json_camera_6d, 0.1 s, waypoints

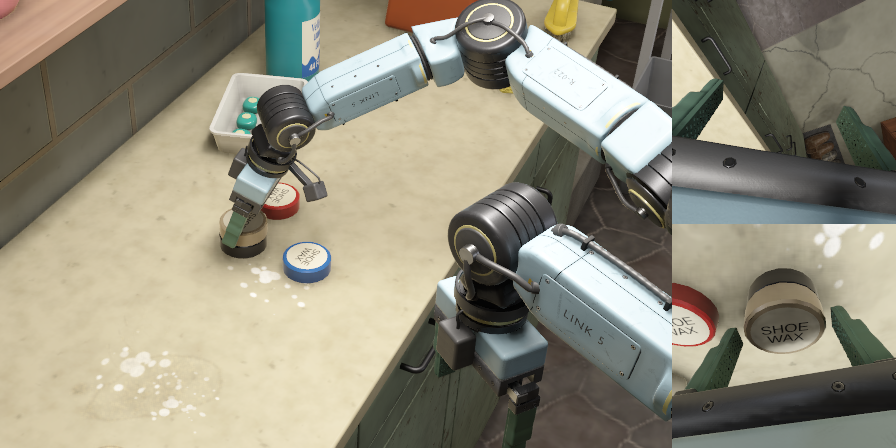R -138 -7 1675, -34 66 67, -33 58 -74, 86. L 135 172 1065, -2 79 62, 45 56 -70, 110. Camera 1078, 2 -79 -62
{"right": {"position": [-0.138, -0.007, 1.675], "rotation": [0.884, 0.468, -0.021, -0.326, 0.583, -0.744], "gripper": 0.086}, "left": {"position": [0.135, 0.172, 1.065], "rotation": [0.895, -0.260, 0.363, 0.446, 0.559, -0.699], "gripper": 0.110}}

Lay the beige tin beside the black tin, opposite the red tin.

{"right": {"position": [-0.138, -0.006, 1.677], "rotation": [0.881, 0.472, -0.019, -0.330, 0.586, -0.740], "gripper": 0.055}, "left": {"position": [0.135, 0.172, 1.065], "rotation": [0.895, -0.261, 0.362, 0.446, 0.559, -0.699], "gripper": 0.110}}
